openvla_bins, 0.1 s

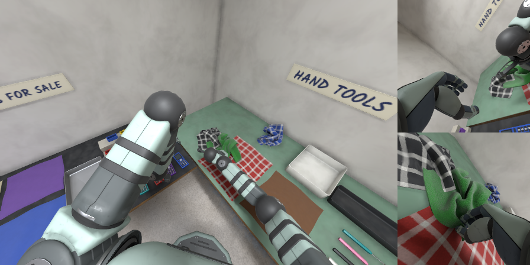R 123 166 803, 0 67 74, 75 -49 44, 0, tips 15 38 102, 19 50 105, 3 49 104, -11 46 102. L -107 74 635, 26 16 95, -38 92 -5, 43, tips 12 -11 105, 18 -67 105, 3 -67 105, -11 -68 102. Base. Head 14 48. Camera 1525, 0 -67 -74

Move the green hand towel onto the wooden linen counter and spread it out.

128 126 125 128 128 126 0 128 128 128 128 128 128 128 126 128 128 128 128 128 128 128 128 128 128 139 128 128 128 128 128 128 128 128 128 128 128 128 128 128 128 128 128
